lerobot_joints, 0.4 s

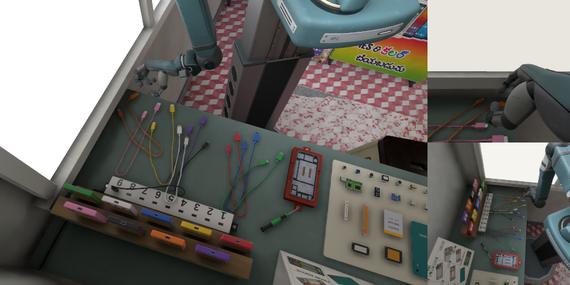R joints 103 77 119 -77 50, -15 -471 890, 34 -60 -72, -77 -62 15, 13, tips 18 27 107, 17 67 108, 6 43 74. Torso joints 842. Base. Camera 539 -443 1599, -42 18 -89, 25 97 7
{"j1.pos": 103.1, "j2.pos": 77.0, "j3.pos": 119.1, "j4.pos": -77.1, "j5.pos": 50.1, "grip.pos": 13, "thumb_x.pos": 17.7, "thumb_y.pos": 27.4, "thumb_z.pos": 106.6, "index_x.pos": 17.3, "index_y.pos": 67.1, "index_z.pos": 108.2, "middle_x.pos": 6.2, "middle_y.pos": 43.0, "middle_z.pos": 73.9, "t1.pos": 842.0, "forward.pos": 0.0, "left.pos": 0.0, "turn_left.pos": 0.0}

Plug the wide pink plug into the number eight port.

{"j1.pos": 103.5, "j2.pos": 77.1, "j3.pos": 119.1, "j4.pos": -77.0, "j5.pos": 50.0, "grip.pos": 13, "thumb_x.pos": 17.6, "thumb_y.pos": 26.5, "thumb_z.pos": 107.3, "index_x.pos": 17.2, "index_y.pos": 67.1, "index_z.pos": 108.1, "middle_x.pos": 6.3, "middle_y.pos": 43.1, "middle_z.pos": 73.5, "t1.pos": 842.0, "forward.pos": 54.0, "left.pos": -1.5, "turn_left.pos": -3.3}
